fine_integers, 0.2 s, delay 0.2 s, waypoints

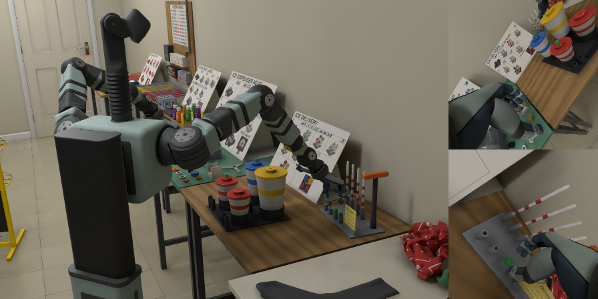R 523 -525 73, -15 -13 -98, 64 -77 1, 28, tips 13 19 105, 20 60 105, 6 60 105, -8 34 55. L 534 140 228, 2 1 -100, -64 77 -1, 54, tips 13 -6 104, 18 -72 106, 3 -73 105, -10 -73 102. Base. Camera -1095 -905 813, 85 42 -31, 43 -90 -5
52339,-52478,7269,28688,10419,-2839,2802,1288,1901,10479,2026,5960,10501,560,5966,10534,-822,3407,5506,53366,14032,22808,-10618,29287,2,5393,1305,-595,10429,1759,-7226,10563,312,-7270,10537,-1049,-7281,10228,0,0,0

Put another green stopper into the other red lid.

52339,-52478,6869,28674,10482,-2835,2444,1288,2201,10479,2026,5660,10501,560,5666,10534,-820,3406,5516,53387,14062,22791,-10616,29286,10,5394,1311,-594,10429,1770,-7261,10562,313,-7291,10532,-1044,-7218,10225,2,-9,9
